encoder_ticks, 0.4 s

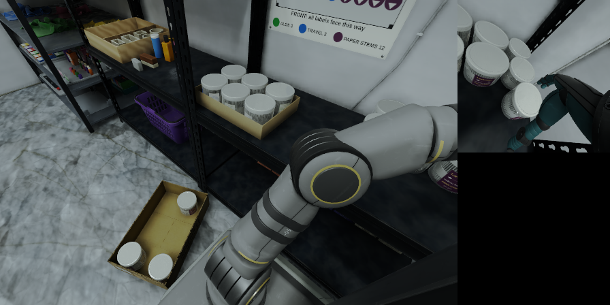R joints 95 25 -54 62 26 67 -10, -268 -401 669, 1 2 -100, -68 -74 -2, 81, tips 12 -23 97, 18 101 97, 3 102 98. Torso joints 15. Base. Head -48 47. Camera -8 99 988, 46 -51 -73, -74 -67 0
3134,2335,1436,2749,2344,2807,1931,81,12,-23,97,18,101,97,3,102,98,15,0,0,2048,1507,2579

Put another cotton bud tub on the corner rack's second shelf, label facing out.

2840,2257,1398,2820,2134,2915,2101,81,12,-21,97,18,99,99,3,99,99,15,0,0,2048,1506,2579
